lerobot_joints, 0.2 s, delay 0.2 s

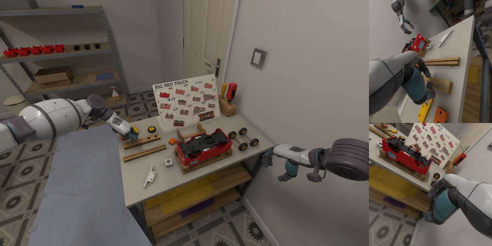R joints 117 88 -118 129 53 -39 36, 535 -361 119, 0 0 -100, 94 35 0, 48, tips 21 24 153, 34 92 154, 9 92 155. L joints 91 51 -86 71 127 -68 -111, 756 311 51, 21 -17 -96, 37 93 -8, 5, tips 24 -40 133, 26 -77 135, 9 -54 93. Torso joints 489. Base. Camera 194 2 663, 76 2 -66, 2 -100 0
{"right_j1.pos": 116.8, "right_j2.pos": 87.7, "right_j3.pos": -118.0, "right_j4.pos": 129.4, "right_j5.pos": 53.1, "right_j6.pos": -39.4, "right_j7.pos": 36.3, "right_grip.pos": 40, "right_thumb_x.pos": 21.1, "right_thumb_y.pos": 23.9, "right_thumb_z.pos": 152.8, "right_index_x.pos": 33.6, "right_index_y.pos": 92.0, "right_index_z.pos": 154.2, "right_middle_x.pos": 8.7, "right_middle_y.pos": 92.2, "right_middle_z.pos": 154.6, "left_j1.pos": 91.0, "left_j2.pos": 51.4, "left_j3.pos": -85.6, "left_j4.pos": 71.4, "left_j5.pos": 127.2, "left_j6.pos": -68.0, "left_j7.pos": -110.9, "left_grip.pos": 4, "left_thumb_x.pos": 23.8, "left_thumb_y.pos": -40.0, "left_thumb_z.pos": 132.9, "left_index_x.pos": 26.4, "left_index_y.pos": -76.7, "left_index_z.pos": 135.4, "left_middle_x.pos": 8.9, "left_middle_y.pos": -54.4, "left_middle_z.pos": 93.0, "t1.pos": 489.4, "forward.pos": 0.0, "left.pos": 0.0, "turn_left.pos": 0.0}

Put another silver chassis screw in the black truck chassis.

{"right_j1.pos": 116.8, "right_j2.pos": 87.7, "right_j3.pos": -118.0, "right_j4.pos": 129.4, "right_j5.pos": 53.1, "right_j6.pos": -39.4, "right_j7.pos": 36.2, "right_grip.pos": 40, "right_thumb_x.pos": 21.4, "right_thumb_y.pos": 24.5, "right_thumb_z.pos": 152.8, "right_index_x.pos": 33.6, "right_index_y.pos": 92.0, "right_index_z.pos": 154.1, "right_middle_x.pos": 8.8, "right_middle_y.pos": 92.2, "right_middle_z.pos": 154.6, "left_j1.pos": 90.6, "left_j2.pos": 51.1, "left_j3.pos": -85.6, "left_j4.pos": 70.9, "left_j5.pos": 126.6, "left_j6.pos": -67.6, "left_j7.pos": -110.9, "left_grip.pos": 4, "left_thumb_x.pos": 23.9, "left_thumb_y.pos": -39.9, "left_thumb_z.pos": 132.9, "left_index_x.pos": 26.0, "left_index_y.pos": -76.3, "left_index_z.pos": 135.2, "left_middle_x.pos": 8.9, "left_middle_y.pos": -54.4, "left_middle_z.pos": 93.1, "t1.pos": 489.5, "forward.pos": -0.1, "left.pos": -0.1, "turn_left.pos": 0.0}
